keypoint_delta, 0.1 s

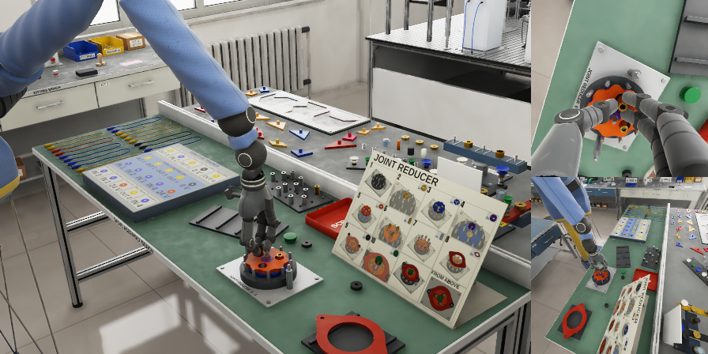R -63 827 1392, 1 100 4, 52 -4 85, 4, tips 0 -13 176, 15 14 178, -15 13 177. Base. Camera 905, -2 41 91, 100 6 0

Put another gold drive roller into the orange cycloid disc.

R500504500502499504497499497t500501500i500499499m500499500 B500500500
